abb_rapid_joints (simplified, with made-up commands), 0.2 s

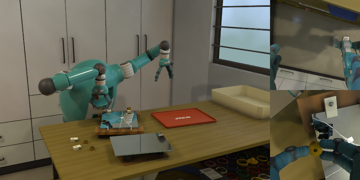R joints 110 71 -53 129 -73 101 -141, 387 -156 90, -1 1 -100, 68 73 0, 15, tips 0 -17 129, 12 15 131, -12 15 130. L joints 127 137 -70 127 -61 109 -67, 270 450 171, -1 0 -100, 0 -100 0, 126, tips 0 75 145, 12 -74 147, -12 -74 147. Torso joints 341. Base. Camera 1816 -1011 640, -76 59 -26, 61 79 0
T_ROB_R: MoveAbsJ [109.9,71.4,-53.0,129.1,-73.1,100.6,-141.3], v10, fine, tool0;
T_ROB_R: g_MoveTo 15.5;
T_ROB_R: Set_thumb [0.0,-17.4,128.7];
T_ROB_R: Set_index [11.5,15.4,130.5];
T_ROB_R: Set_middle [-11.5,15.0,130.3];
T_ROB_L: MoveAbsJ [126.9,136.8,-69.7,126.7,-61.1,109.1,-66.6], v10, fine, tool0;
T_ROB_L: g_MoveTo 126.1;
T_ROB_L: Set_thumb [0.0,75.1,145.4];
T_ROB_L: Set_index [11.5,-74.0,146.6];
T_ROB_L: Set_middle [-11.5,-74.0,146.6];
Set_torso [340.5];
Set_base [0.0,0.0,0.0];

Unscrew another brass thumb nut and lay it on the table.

T_ROB_R: MoveAbsJ [108.5,75.5,-52.7,128.2,-73.3,100.6,-136.9], v150, fine, tool0;
T_ROB_R: g_MoveTo 0.9;
T_ROB_R: Set_thumb [0.0,-8.9,124.3];
T_ROB_R: Set_index [11.5,7.0,126.4];
T_ROB_R: Set_middle [-11.5,7.4,126.2];
